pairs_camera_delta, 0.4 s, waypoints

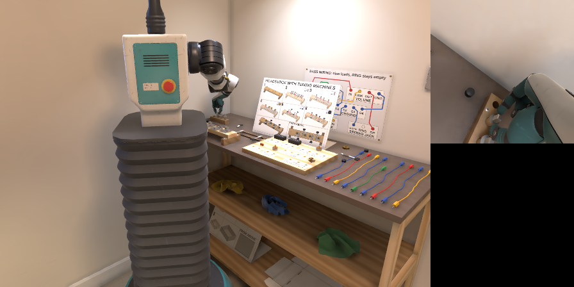R 16 -196 1827, 1 94 35, -66 -25 71, 8, tips 15 30 124, 16 63 125, 7 44 74, -10 41 66, -21 39 60. Base. Camera 510, -2 -94 -35

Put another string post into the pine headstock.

position x=+0 y=+0 z=+0 rotation rx=+0.1 ry=+0.5 rz=+0.1 grip=-8 thumb thumb_x=+0 thumb_y=+7 thumb_z=+0 index index_x=+1 index_y=-9 index_z=+0 ring ring_x=+0 ring_y=+0 ring_z=+0 little little_x=+0 little_y=+0 little_z=-1 | base forward=+0 left=+0 turn_left=+0.0
